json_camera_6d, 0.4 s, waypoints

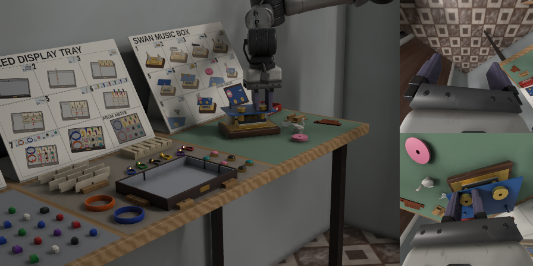R 171 -77 1596, 4 96 29, -99 8 -14, 24. L 706 -198 1424, 3 96 29, -99 -1 14, 94. Base. Camera 479, -3 -96 -29
{"right": {"position": [0.171, -0.077, 1.596], "rotation": [0.154, 0.281, -0.947, -0.987, 0.078, -0.137], "gripper": 0.024}, "left": {"position": [0.706, -0.198, 1.424], "rotation": [-0.137, 0.293, -0.946, -0.990, -0.009, 0.141], "gripper": 0.094}, "base": [0.000, 0.000, 0.000]}

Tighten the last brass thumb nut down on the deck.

{"right": {"position": [0.171, -0.077, 1.595], "rotation": [-0.713, 0.226, -0.664, -0.701, -0.183, 0.690], "gripper": 0.018}, "left": {"position": [0.705, -0.198, 1.423], "rotation": [-0.137, 0.293, -0.946, -0.990, -0.009, 0.141], "gripper": 0.094}, "base": [0.000, 0.000, 0.000]}
